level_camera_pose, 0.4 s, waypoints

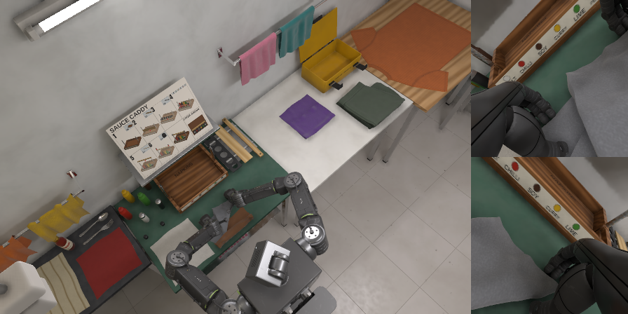R -213 1787 706, 1 100 -1, -64 2 77, 40, tips 13 13 104, 17 66 105, 3 65 105, -10 66 102, -23 68 92. L -322 1786 579, 2 100 -1, 64 -2 -77, 33, tips 13 -16 105, 17 -62 105, 4 -62 105, -10 -63 102, -23 -65 92. Base. Camera 1821, -9 87 48, 99 10 0
R447947426501600499436502577040t500500500i500500500m500500500r500500500l500500500 L420947395502600499564498423033t500500500i500500500m500500500r500500500l500500500 B500500500

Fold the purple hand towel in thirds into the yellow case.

R447948426501600499436502577040i501500500 L420948395502600499564498423033t500500499
